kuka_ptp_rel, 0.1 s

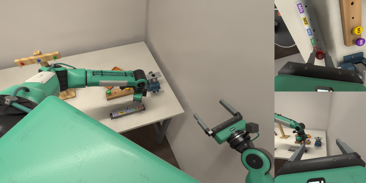R joints -4 21 -17 123 62 -39 128, 504 -69 341, 60 78 -16, 79 -57 23, 110. L joints 42 44 -72 91 56 -74 -23, 535 273 92, 0 1 -100, 93 36 0, 29. Torso joints 873. Camera 116 39 854, 51 29 -81, 50 -86 0

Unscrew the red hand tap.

R: PTP_REL {A1 0.05, A2 -0.03, A3 -0.01, A4 0.00, A5 -0.06, A6 -0.05, A7 0.06}
L: PTP_REL {A1 -0.80, A2 -0.04, A3 1.30, A4 -0.09, A5 0.00, A6 -0.14, A7 11.55}
L: GRIP(22.8)
